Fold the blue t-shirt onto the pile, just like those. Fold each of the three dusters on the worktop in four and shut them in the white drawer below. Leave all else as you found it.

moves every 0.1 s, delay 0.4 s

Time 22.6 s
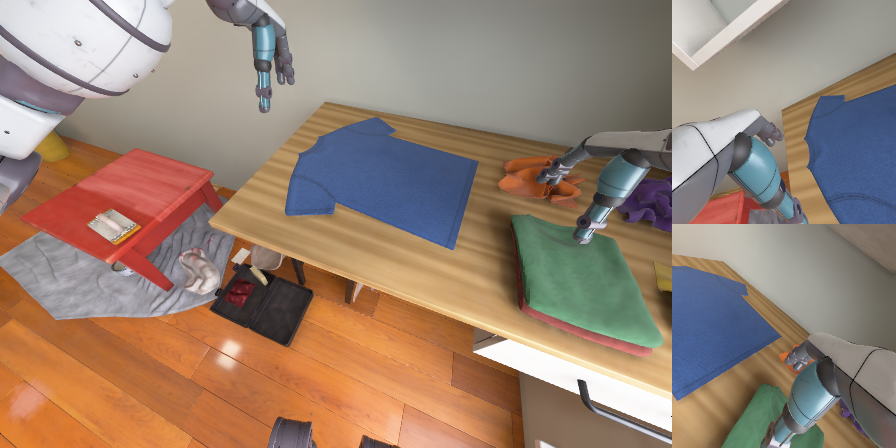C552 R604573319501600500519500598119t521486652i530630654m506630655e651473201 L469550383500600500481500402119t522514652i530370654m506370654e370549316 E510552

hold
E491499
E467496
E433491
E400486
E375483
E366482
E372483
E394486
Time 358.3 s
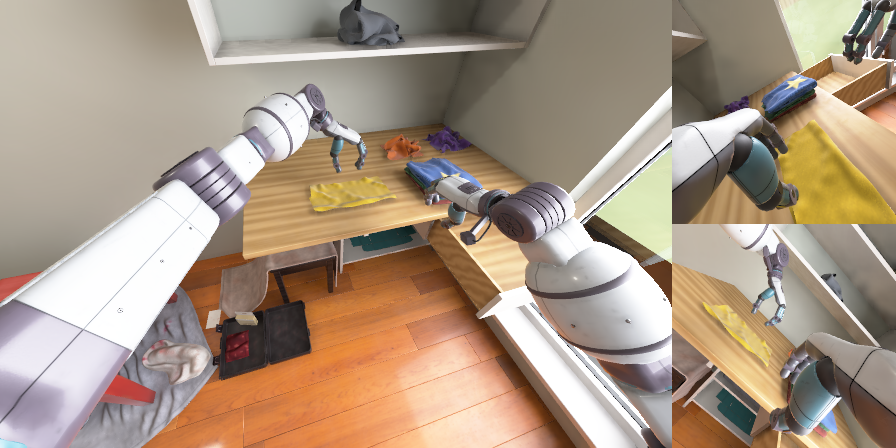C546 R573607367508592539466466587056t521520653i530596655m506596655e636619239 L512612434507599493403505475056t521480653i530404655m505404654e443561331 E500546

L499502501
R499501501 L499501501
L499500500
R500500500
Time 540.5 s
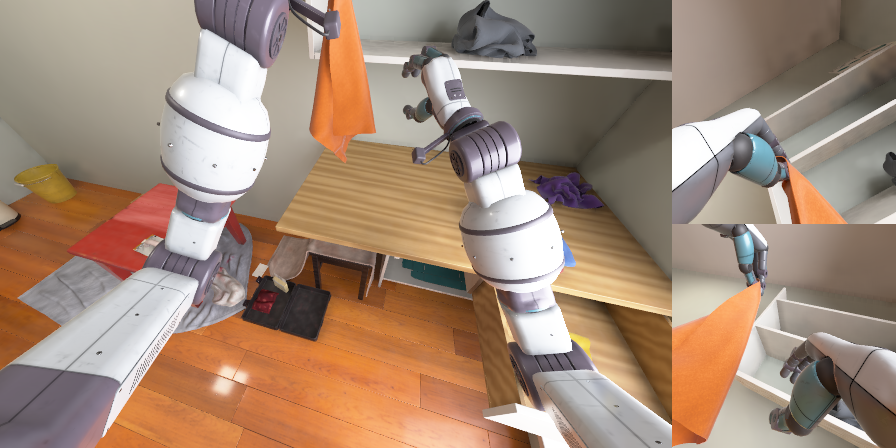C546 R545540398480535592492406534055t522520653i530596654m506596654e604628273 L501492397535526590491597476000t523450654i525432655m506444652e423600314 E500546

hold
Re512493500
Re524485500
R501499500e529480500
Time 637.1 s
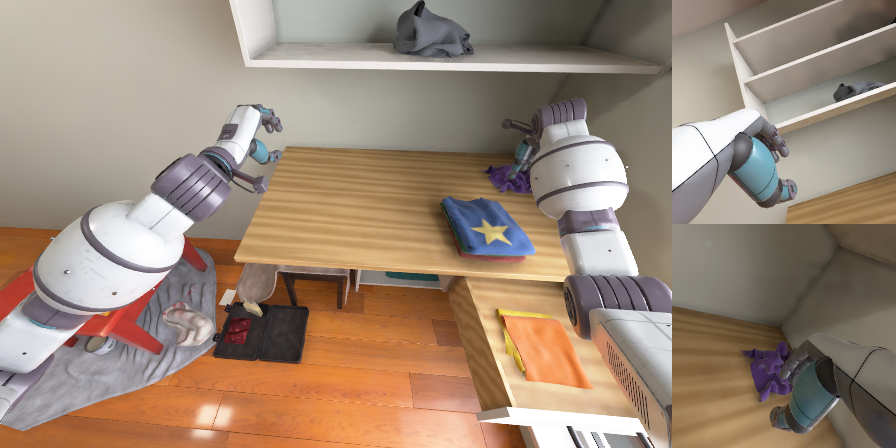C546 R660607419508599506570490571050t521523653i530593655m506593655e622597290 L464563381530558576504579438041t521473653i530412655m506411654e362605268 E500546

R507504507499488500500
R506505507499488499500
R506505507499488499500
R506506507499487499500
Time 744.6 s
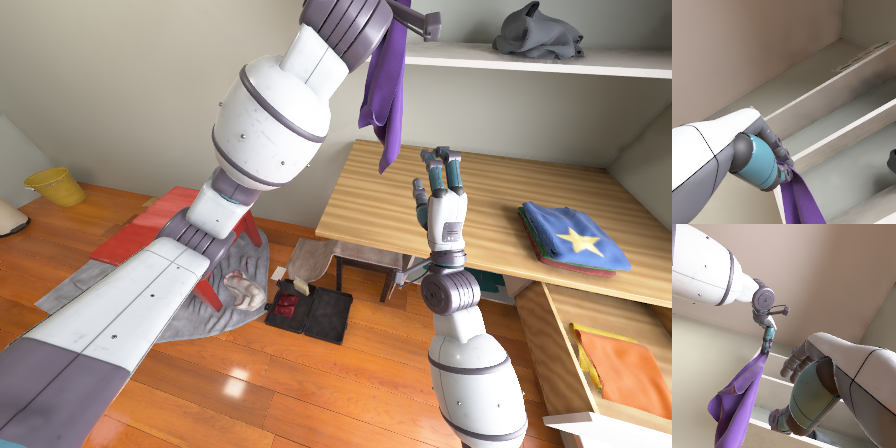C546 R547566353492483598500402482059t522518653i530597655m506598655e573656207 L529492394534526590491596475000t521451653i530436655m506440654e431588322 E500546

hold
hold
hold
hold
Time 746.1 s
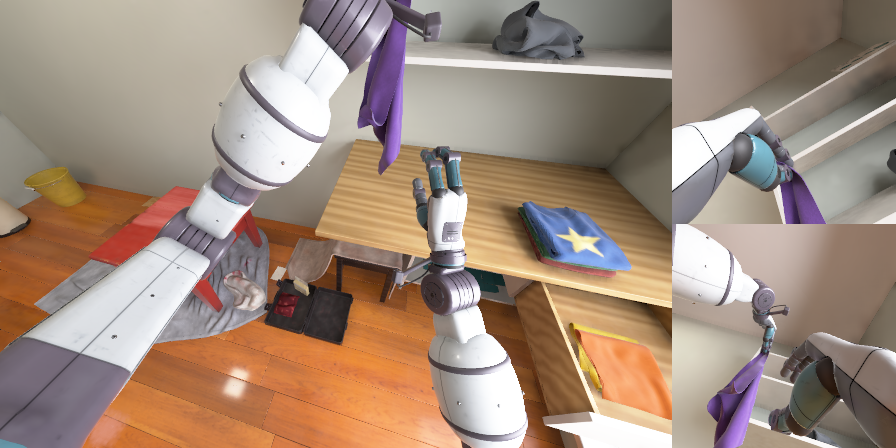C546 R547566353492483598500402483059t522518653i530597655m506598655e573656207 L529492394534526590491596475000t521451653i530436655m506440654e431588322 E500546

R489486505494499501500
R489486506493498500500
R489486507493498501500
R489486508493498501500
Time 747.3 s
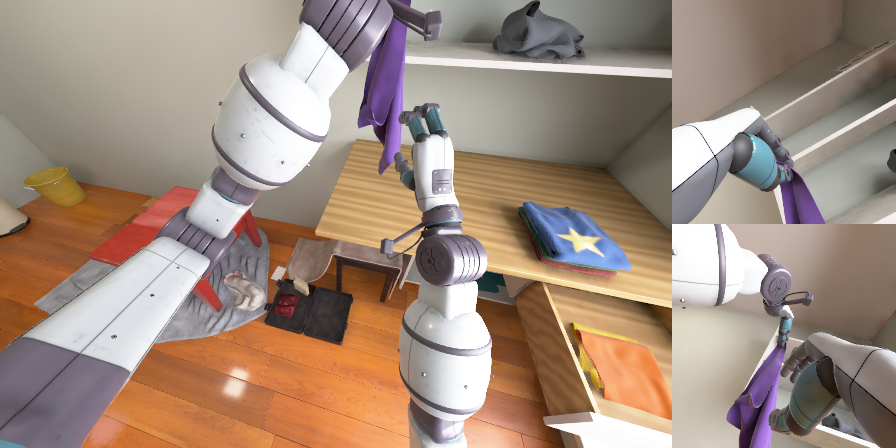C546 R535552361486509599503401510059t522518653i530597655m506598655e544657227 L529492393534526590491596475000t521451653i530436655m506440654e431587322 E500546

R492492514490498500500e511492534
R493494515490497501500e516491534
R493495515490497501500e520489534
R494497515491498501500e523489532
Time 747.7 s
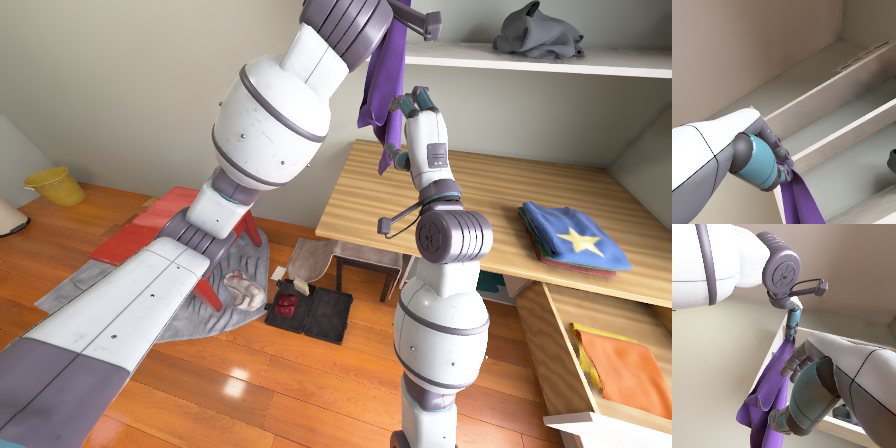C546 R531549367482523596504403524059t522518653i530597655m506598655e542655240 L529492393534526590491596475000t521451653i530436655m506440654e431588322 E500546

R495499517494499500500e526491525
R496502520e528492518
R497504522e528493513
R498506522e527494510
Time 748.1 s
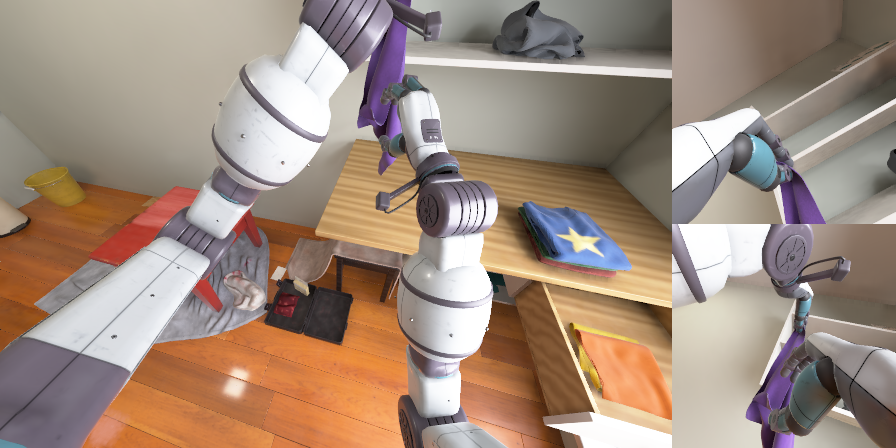C546 R528547373479536591504407537059t522518653i530597655m506598655e548651254 L529492393534526590491596475000t521451653i530436655m506440654e431587322 E500546

R499507517e522496506
R499508511e517498501
R499509506e514500497
R499510504e514501494
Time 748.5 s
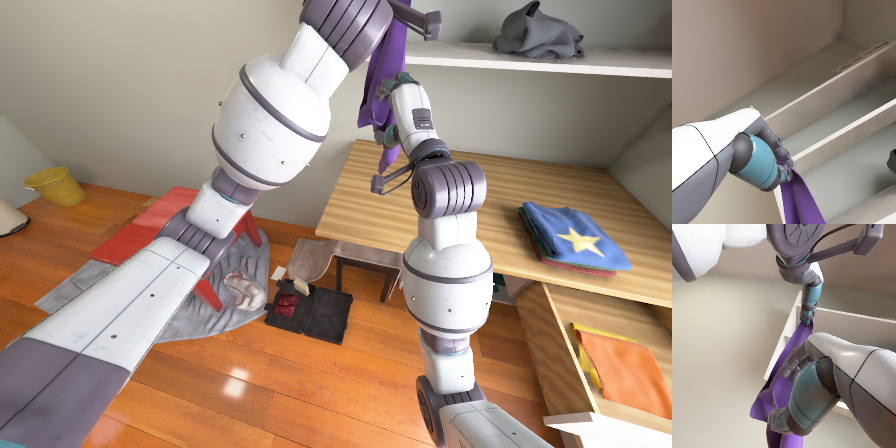C546 R527548381478539590504409541059t522518653i530597655m506598655e559647262 L529492393534526590491596475000t521451653i530436655m506440654e431587322 E500546

R499513503e513502492
R499514502e513502491
R500515502e517501491
R500514501e521500492
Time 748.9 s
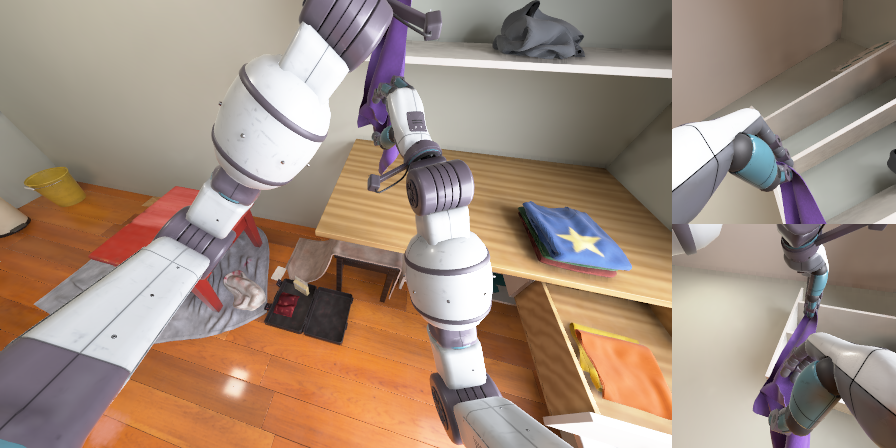C546 R526551386478539590504409541059t522518653i530597655m506598655e566646264 L529492393534526590491596475000t521451653i530436655m506440654e431587322 E500546

R500514501e519500492
R499515501e513501492
R500514501
R499513501
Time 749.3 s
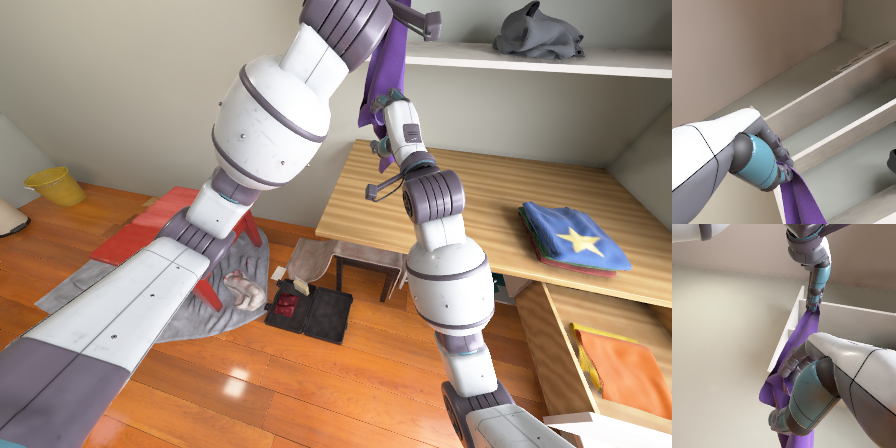C546 R526557387479539590504409540059t522518653i530597655m506598655e572647260 L529492393534526590491596475000t521451653i530436655m506440654e431587322 E500546

R499512501
R499513501
R500513501
R500512501
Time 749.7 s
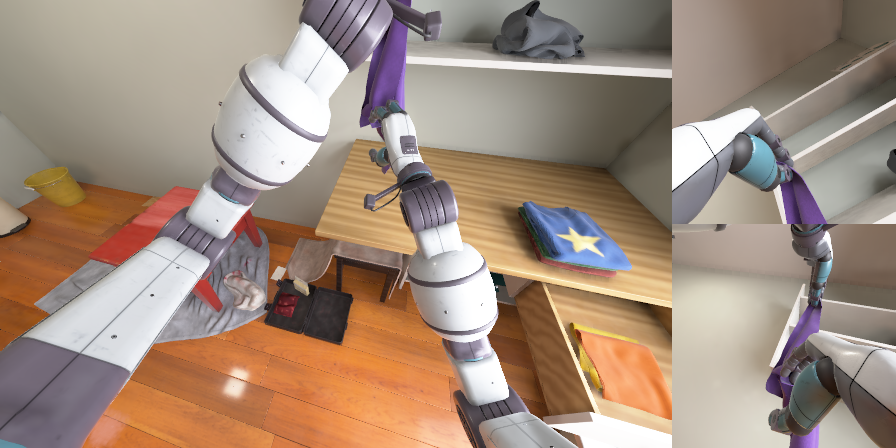C546 R526563387478539590504409540059t522518653i530597655m506598655e577647257 L529492393534526590491596475000t521451653i530436655m506440654e431587322 E500546

R500511501
R500511501
R500511500
R500510500
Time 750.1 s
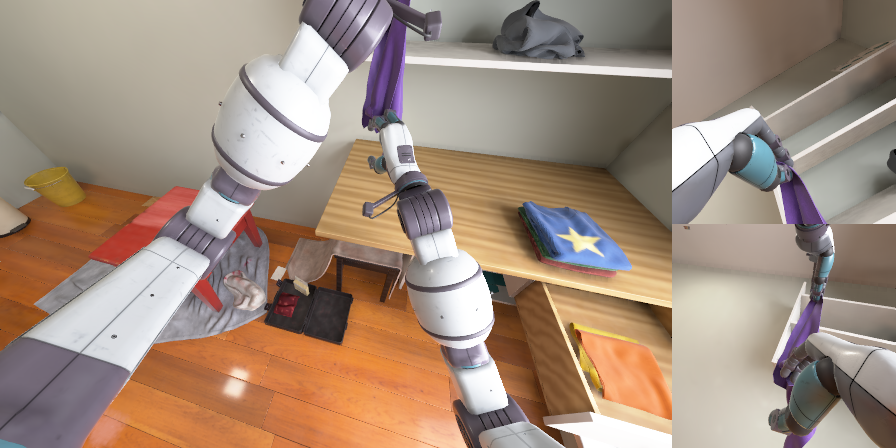C546 R526568388478539590504409540059t522518653i530597655m506598655e576648253 L529492393534526590491596475000t521451653i530436655m506440654e431587322 E500546

R500509500
R500508501
R500505500
hold
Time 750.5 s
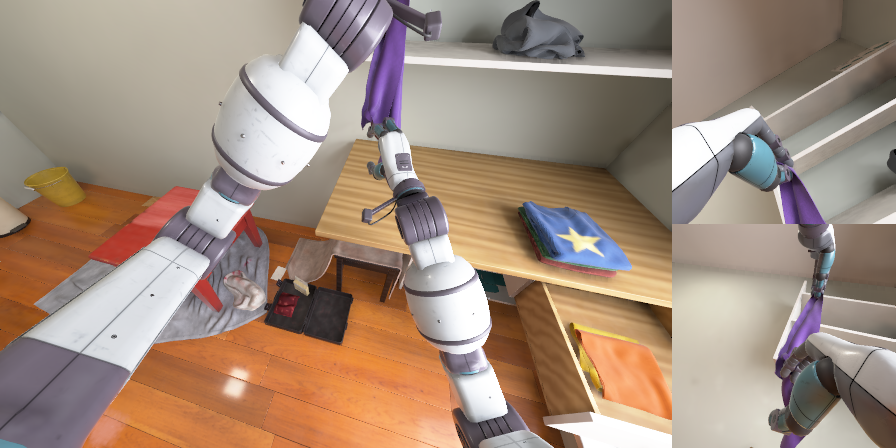C546 R526573388478539590504409540059t522518653i530597655m506598655e575650250 L529492393534526590491596475000t521451653i530436655m506440654e431587322 E500546

hold
hold
hold
hold
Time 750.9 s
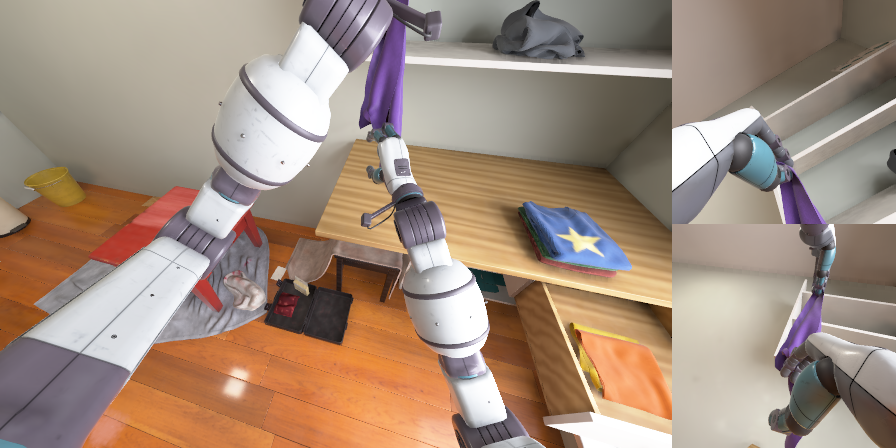C546 R526575388478539590504409540059t522518653i530597655m506598655e575651247 L529492393534526590491596475000t521451653i530436655m506440654e431587322 E500546

hold
hold
hold
hold
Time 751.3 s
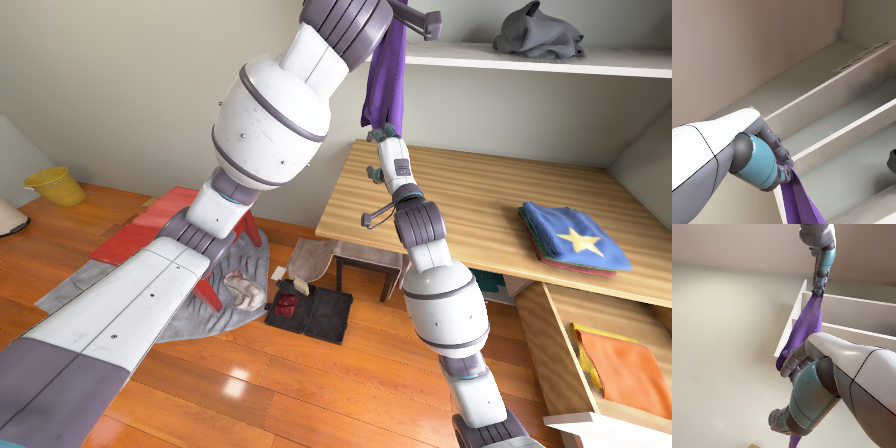C546 R526575388478539590504409540059t522518653i530597655m506598655e575651247 L529492393534526590491596475000t521451653i530436655m506440654e431587322 E500546

hold
hold
hold
hold
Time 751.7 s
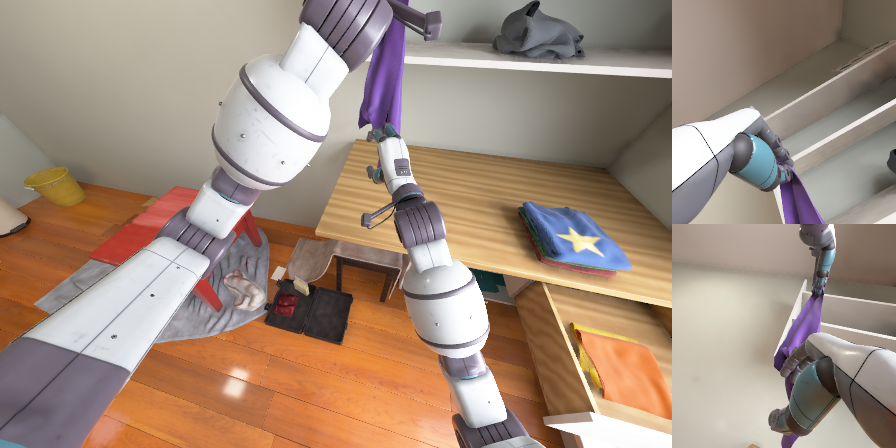C546 R526575388478539590504409540059t522518653i530597655m506598655e575651247 L529492393534526590491596475000t521451653i530436655m506440654e431587322 E500546

hold
hold
hold
hold
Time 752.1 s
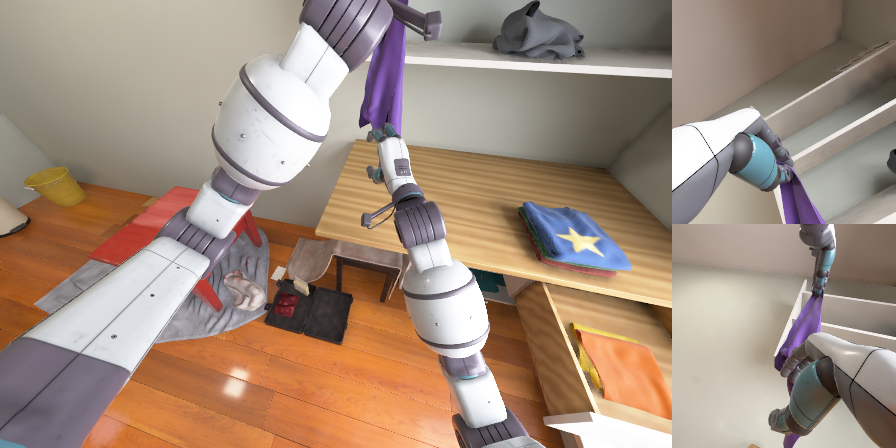C546 R526575388478539590504409540059t522518653i530597655m506598655e575651247 L529492393534526590491596475000t521451653i530436655m506440654e431587322 E500546

hold
hold
hold
hold
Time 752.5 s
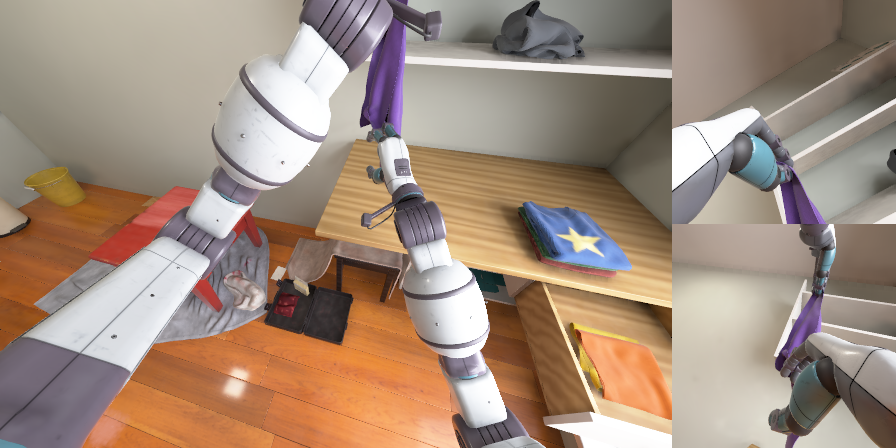C546 R526575388478539590504409540059t522518653i530597655m506598655e575651247 L529492393534526590491596475000t521451653i530436655m506440654e431587322 E500546

hold
hold
hold
R499501495502501500500
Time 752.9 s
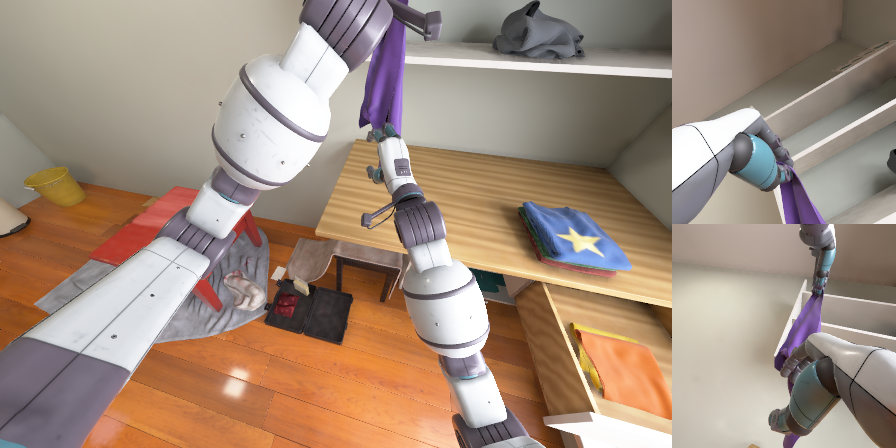C546 R526575388478539590504409540059t522518653i530597655m506598655e575651247 L529492393534526590491596475000t521451653i530436655m506440654e431587322 E500546

R499503489505503499500
R499504485507504498500
R499504484508504498500
R498504484509505498500
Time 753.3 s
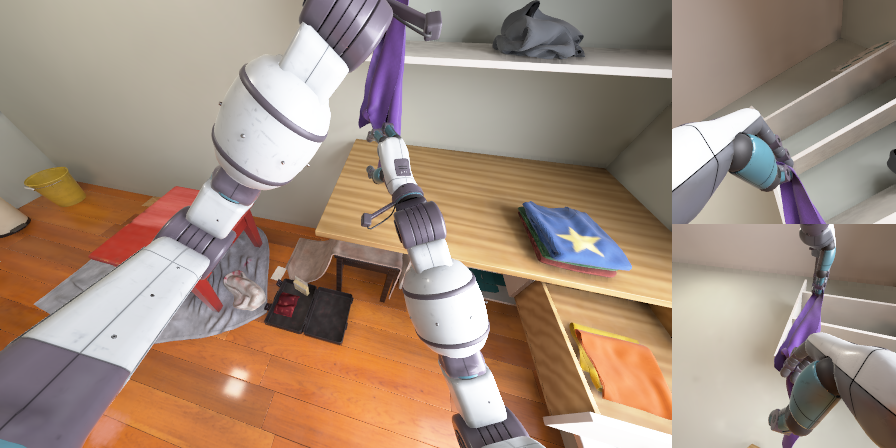C546 R526575388478539590504409540059t522518653i530597655m506598655e575651247 L529492393534526590491596475000t521451653i530436655m506440654e431587322 E500546

R498505484509505498500
R498504485510505498500
R500503487511506498500
R500503489511506499500
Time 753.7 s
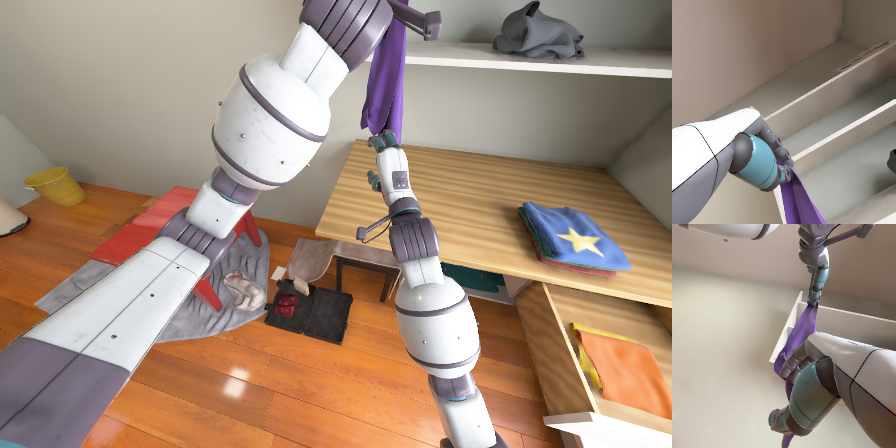C546 R526576382484530594503405531059t522518653i530597655m506598655e567654238 L529492393534526590491596475000t521451653i530436655m506440654e431587322 E500546

R500503490511506499500
R499503491512506498500
R500502492512506498500
R500502493512506498500
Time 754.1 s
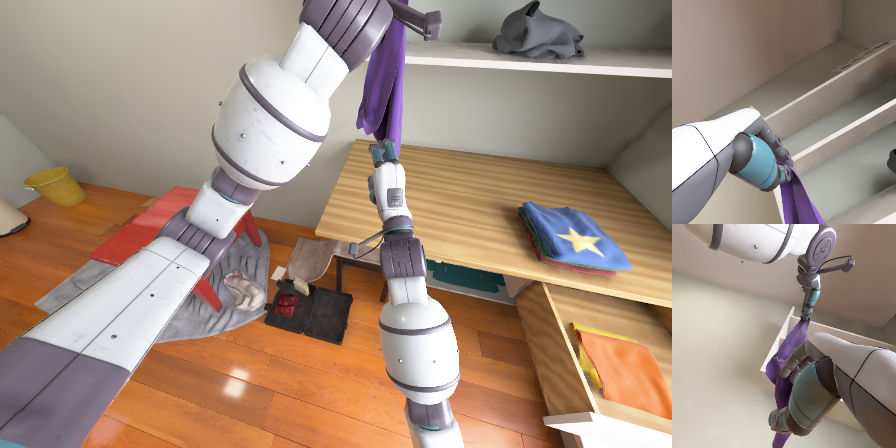C546 R525577376492516598502401516059t522518653i530597655m506598655e550657226 L529492393534526590491596475000t521451653i530436655m506440654e431587322 E500546

R501501493512507499500e459490492
R501502493512507499500e469491495
R501501494512506499500e478493498
R500501495512506498500e485495502
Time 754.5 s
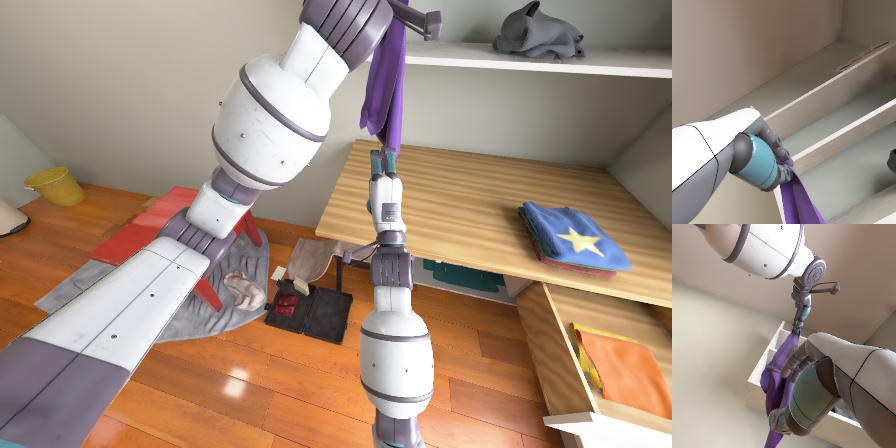C546 R526577372500499600500400499059t522518653i530597655m506598655e529656217 L529492393534526590491596475000t521451653i530436655m506440654e431587322 E500546

R501500496512506498500e492498505
R501499497511506499500e498500507
R501499498511505499500e503501509
R501498498510505499500e507502510
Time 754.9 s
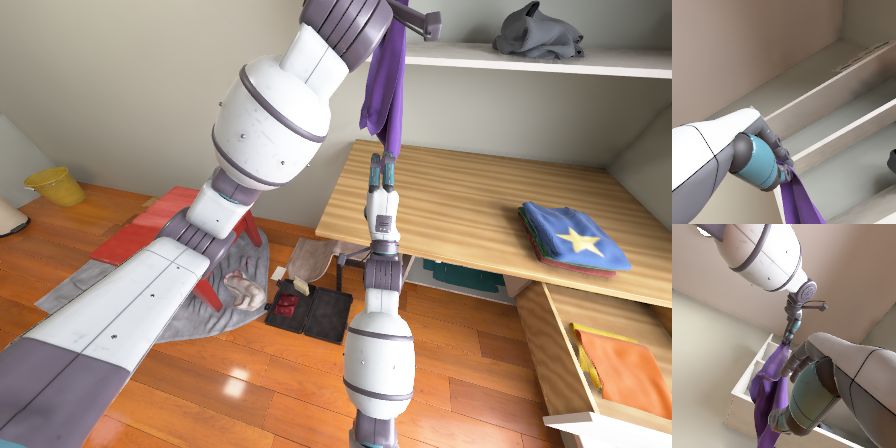C546 R526577369509482598497402482059t522518653i530597655m506598655e515652215 L529492394534526590491596475000t521451653i530436655m506440654e431588322 E500546

R501499499510505499500e510503510
R500498499509505499500e509502512
R501498500508505499500
R501498500507504498500e507501511
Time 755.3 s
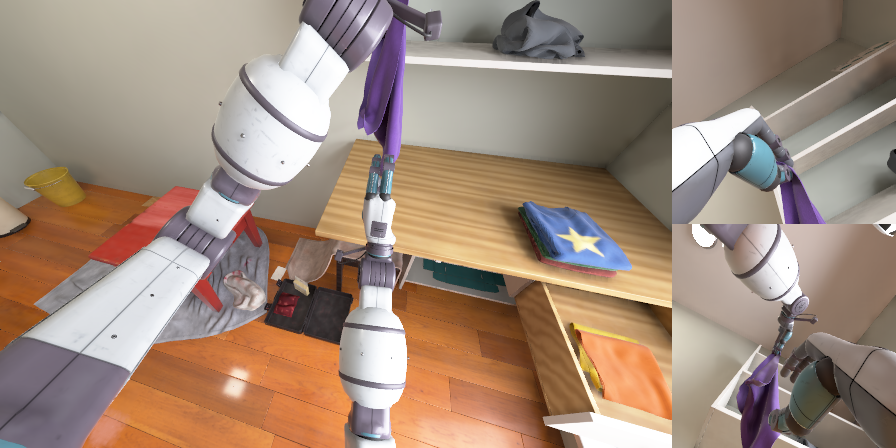C546 R527576367516466593493406467059t522518653i530597655m506598655e514652217 L529492393534526590491596475000t521451653i530436655m506440654e431587322 E500546

R500498500506503499500e510502511
R501499500504502499500
hold
hold
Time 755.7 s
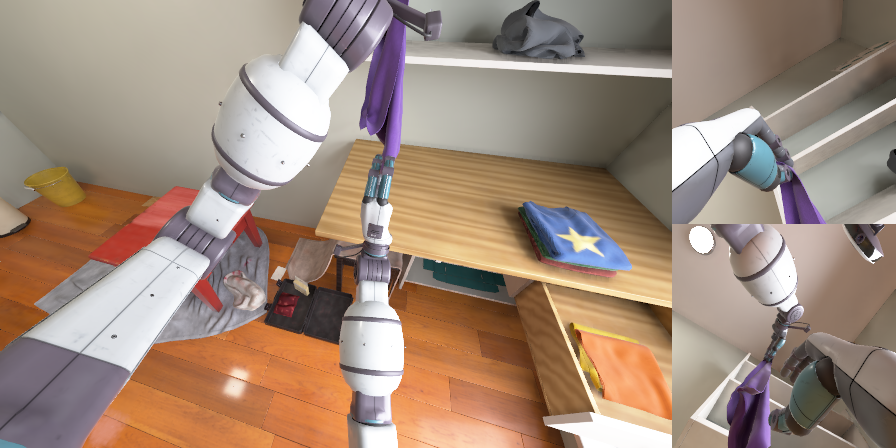C546 R527575367522454586489411456059t522518653i530597655m506598655e516652222 L529492393534526590491596475000t521451653i530436655m506440654e431587322 E500546

R499499500
hold
hold
hold
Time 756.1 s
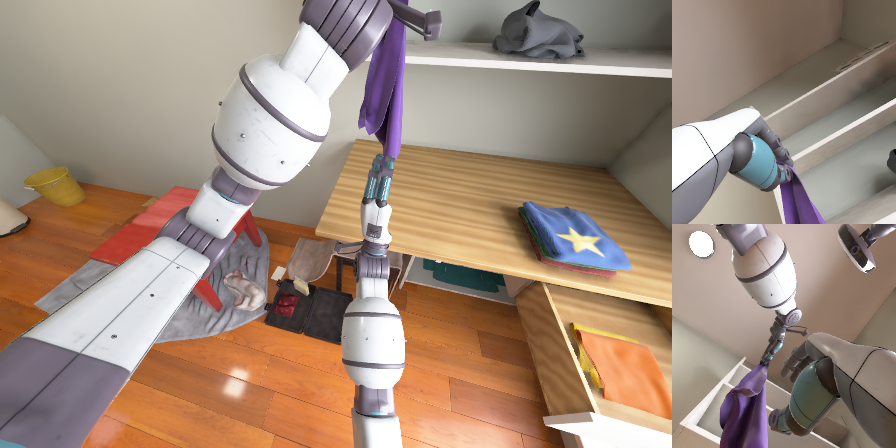C546 R528574366523450583487413452059t522518653i530597655m506598655e519653224 L529492393534526590491596475000t521451653i530436655m506440654e431587322 E500546

hold
hold
hold
hold
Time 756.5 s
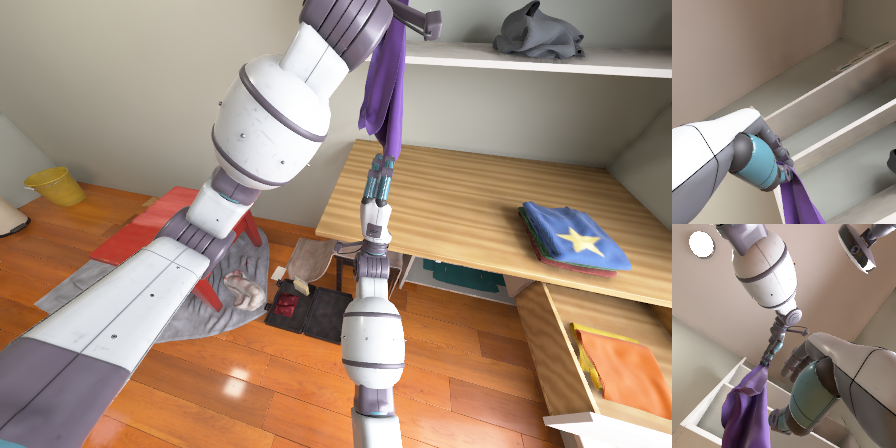C546 R528574366523450584487413452059t522518653i530597655m506598655e519653225 L529492393534526590491596475000t521451653i530436655m506440654e431587322 E500546

hold
hold
hold
hold
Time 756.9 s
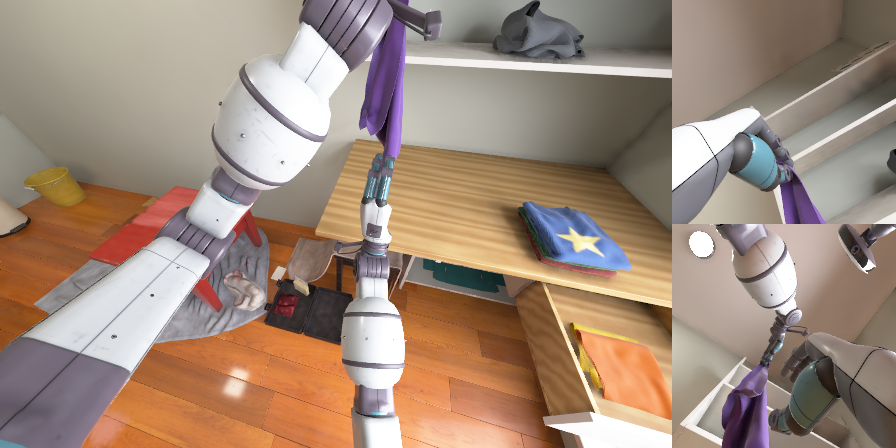C546 R527574366523450584487413452059t522518653i530597655m506598655e519653224 L529492393534526590491596475000t521451653i530436655m506440654e431587322 E500546

hold
hold
hold
hold
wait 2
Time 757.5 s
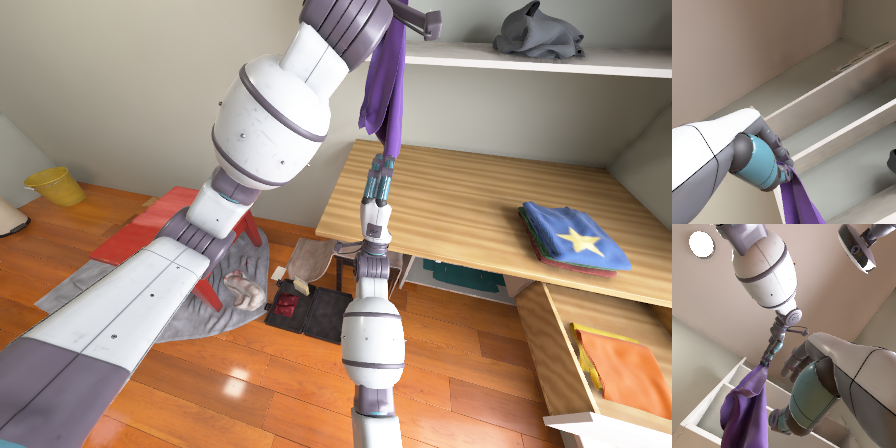C546 R527574366523450584487413452059t522518653i530597655m506598655e519653224 L529492393534526590491596475000t521451653i530436655m506440654e431587322 E500546

hold
hold
hold
hold
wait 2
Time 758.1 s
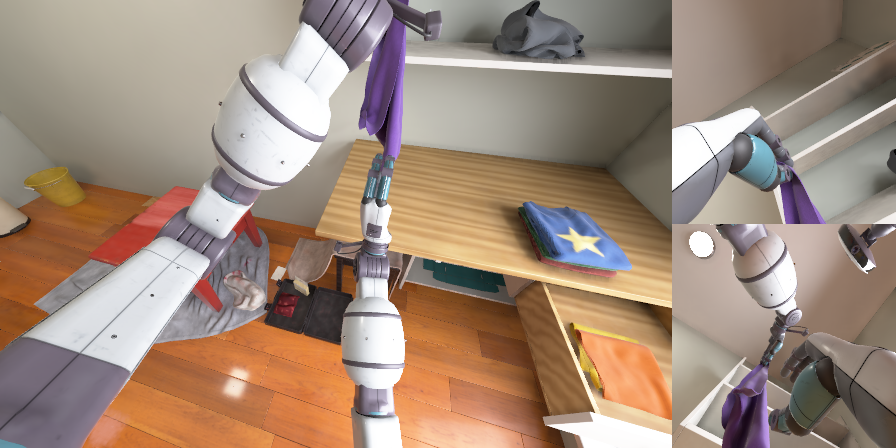C546 R527574366523450584487413452059t522518653i530597655m506598655e519653224 L529492393534526590491596475000t521451653i530436655m506440654e431587322 E500546

hold
hold
hold
hold
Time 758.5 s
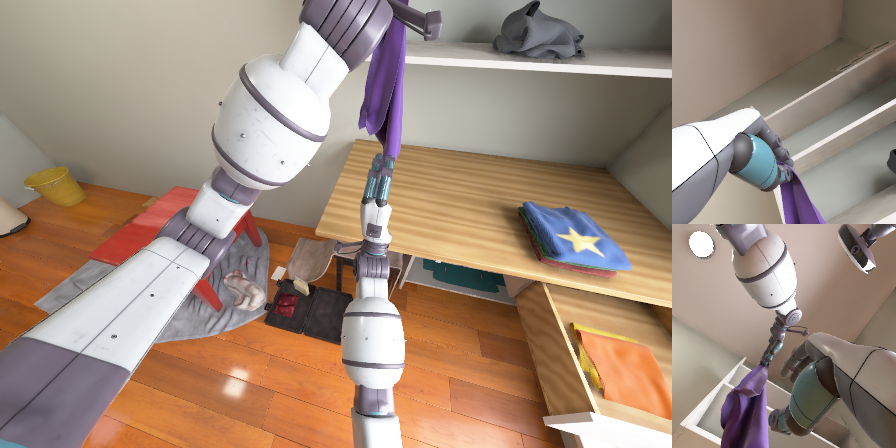C546 R527574366523450584487413452059t522518653i530597655m506598655e519653224 L529492393534526590491596475000t521451653i530436655m506440654e431587322 E500546

hold
hold
hold
hold
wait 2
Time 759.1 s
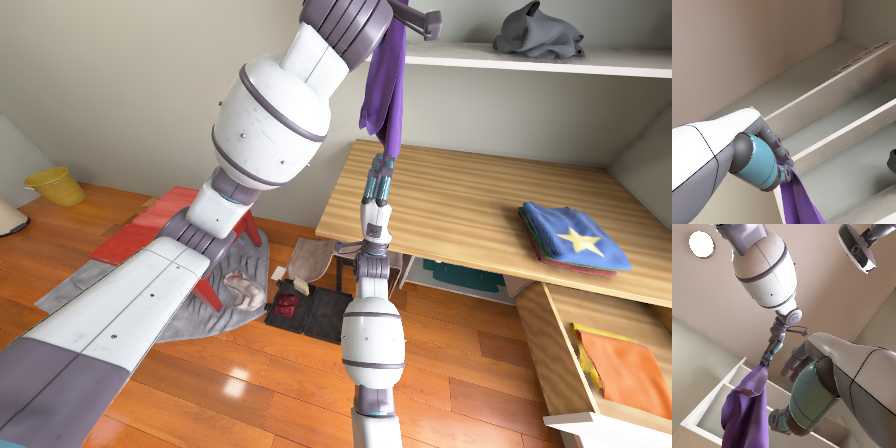C546 R527574366523450584487413452059t522518653i530597655m506598655e519653224 L529492393534526590491596475000t521451653i530436655m506440654e431587322 E500546

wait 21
R498498503t500502500i500499500m500499500
R495495506t500505500i500496500m500496500e505500506
R493493508500499501500t500506500i500495500m500495500e508501509
R493492509499499501500i500495500m500495500e509501510
R494492510499499500500t500506499i500496499m500498499e510502511
R493491510499499500500t499500500i500499500m500499500e514502513
R494492512499499500500t500503500i500497500m500498500e516502514
